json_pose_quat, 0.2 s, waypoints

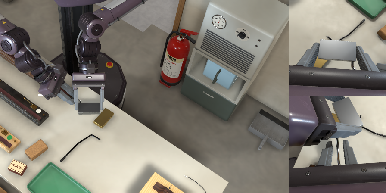R 581 -159 95, 36 57 -74, 85 -53 0, 22. L 635 -111 104, 69 -17 -71, -24 -97 0, 75. Camera 1333 -270 1208, -51 27 -82, 32 94 11
{"right": {"position": [0.581, -0.159, 0.095], "rotation": [0.175, -0.814, -0.453, -0.319], "gripper": 0.022}, "left": {"position": [0.635, -0.111, 0.104], "rotation": [0.046, 0.917, -0.113, 0.379], "gripper": 0.075}}

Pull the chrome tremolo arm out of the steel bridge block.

{"right": {"position": [0.580, -0.159, 0.097], "rotation": [0.176, -0.813, -0.453, -0.320], "gripper": 0.000}, "left": {"position": [0.635, -0.111, 0.106], "rotation": [0.046, 0.917, -0.111, 0.380], "gripper": 0.065}}
